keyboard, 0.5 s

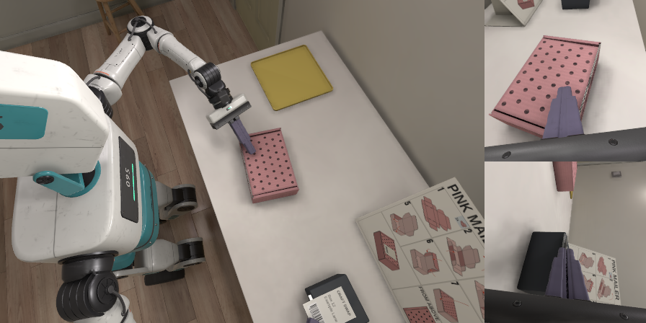R 145 779 -123, 37 16 91, 21 -97 8, 0. L -3 784 360, 47 63 -62, -80 1 -60, 0. Base. Camera 863, -4 93 38, 100 4 0

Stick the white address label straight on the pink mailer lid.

R> d8 r32 w3 x1
